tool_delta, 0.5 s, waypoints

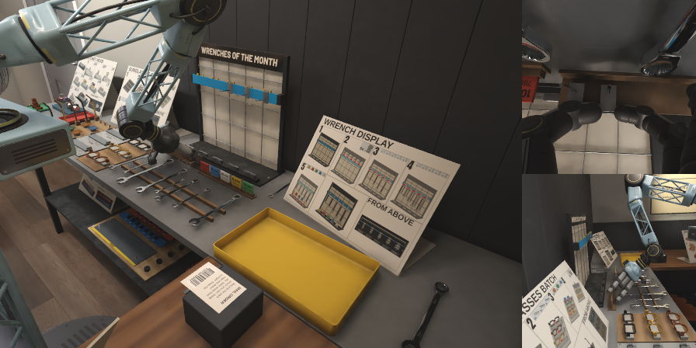R -267 537 1139, 50 64 58, -76 0 65, 15, tips 0 -21 157, 30 108 169, 0 17 159, -30 108 169. Camera 1437, 1 48 88, 100 -3 0

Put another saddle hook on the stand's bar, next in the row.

R432498451500500500485t500503498i500490506m500497499r500490506
